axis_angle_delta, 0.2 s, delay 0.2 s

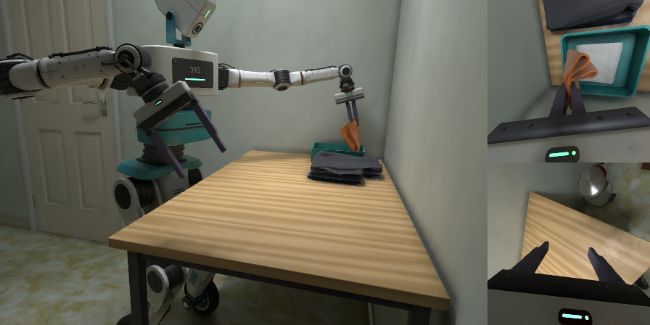R 500 -341 964, 47 30 -83, -70 -45 -56, 100. L 498 741 963, 22 18 -96, -88 -39 -28, 10. Base. Camera 998 -860 1120, -57 79 -22, 81 59 2

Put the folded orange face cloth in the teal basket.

right position: 0.0 0.0 0.0; rotation: 0.81 0.51 -0.29 0.2
left position: 0.0 -0.1 -0.6; rotation: -0.61 -0.01 0.79 0.2; gripper: 0.5
base: 0.0 0.0 0.0
